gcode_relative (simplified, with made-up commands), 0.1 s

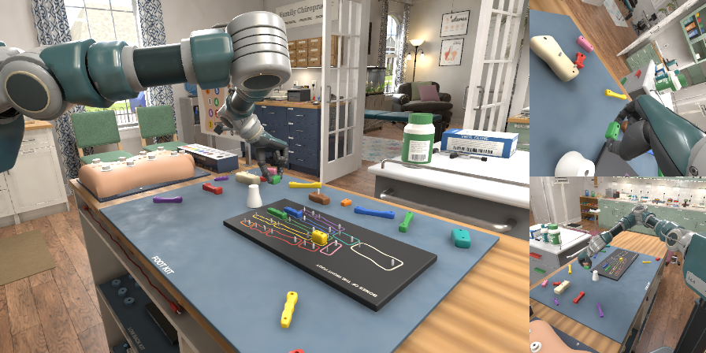R 413 -535 81, -17 -20 -97, 75 -66 1, 17, tips 15 24 124, 16 68 126, 7 44 64, -10 41 57, -21 40 52. Base. Camera -478 -523 362, 95 2 -30, 1 -100 -4

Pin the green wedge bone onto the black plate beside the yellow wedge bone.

G91 G1 X-20.0 Y-15.2 Z0.5 A0.0 B0.1 C-6.9 S2.5
M100 (middle) 0.0 1.0 -0.8
